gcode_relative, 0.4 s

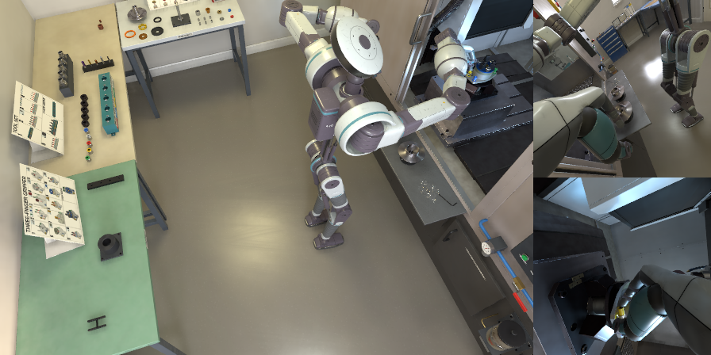R 813 199 292, 21 -60 -77, 95 32 2, 15, tips 21 33 153, 23 83 155, 9 54 93. L 372 420 214, 5 1 -100, -6 100 1, 19, tips 22 -31 153, 23 -85 155, 9 -55 93. Base. Camera -615 -1071 1805, 11 52 -84, 96 -28 -5

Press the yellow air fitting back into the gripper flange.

T1 G91 G1 X-8.5 Y8.1 Z15.2 A2.8 B-0.9 C-2.4 S14.8
T2 G91 G1 X0.0 Y0.0 Z0.0 A0.0 B0.0 C0.0 S19.0
